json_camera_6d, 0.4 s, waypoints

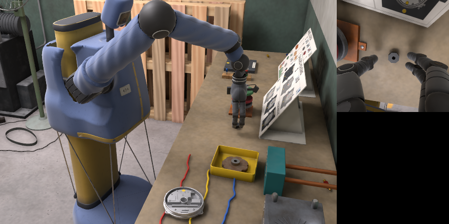R 308 28 1591, 4 88 47, -8 47 -88, 75, tips 0 -51 177, 15 47 178, -15 46 179. Base. Camera 820, -1 -88 -47
{"arm": {"position": [0.308, 0.028, 1.591], "rotation": [0.996, 0.006, -0.091, -0.083, 0.467, -0.880], "gripper": 0.075, "thumb": [0.000, -0.051, 0.177], "index": [0.015, 0.047, 0.178], "middle": [-0.015, 0.046, 0.179]}, "base": [0.000, 0.000, 0.000]}

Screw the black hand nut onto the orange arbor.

{"arm": {"position": [0.307, 0.049, 1.601], "rotation": [0.996, 0.034, -0.082, -0.089, 0.466, -0.881], "gripper": 0.046, "thumb": [0.000, -0.035, 0.177], "index": [0.015, 0.034, 0.179], "middle": [-0.015, 0.033, 0.179]}, "base": [0.000, 0.000, 0.000]}
